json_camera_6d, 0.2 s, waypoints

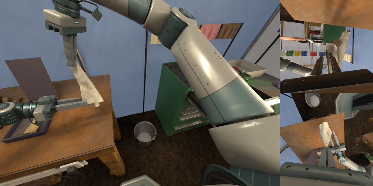R -280 -124 396, -35 74 57, -9 59 -81, 2. L -277 41 483, 88 -14 45, -46 -46 76, 26. Base. Head -15 42. Camera 593, 0 -74 -67
{"right": {"position": [-0.280, -0.124, 0.396], "rotation": [0.933, 0.331, 0.141, -0.085, 0.586, -0.806], "gripper": 0.002}, "left": {"position": [-0.277, 0.041, 0.483], "rotation": [-0.094, 0.878, 0.469, -0.458, -0.456, 0.763], "gripper": 0.026}, "base": [0.000, 0.000, 0.000], "head": [-0.261, 0.734]}

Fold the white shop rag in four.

{"right": {"position": [-0.280, -0.124, 0.396], "rotation": [0.933, 0.330, 0.142, -0.084, 0.586, -0.806], "gripper": 0.000}, "left": {"position": [-0.274, 0.041, 0.485], "rotation": [-0.094, 0.878, 0.469, -0.459, -0.456, 0.762], "gripper": 0.026}, "base": [0.000, 0.000, 0.000], "head": [-0.259, 0.734]}
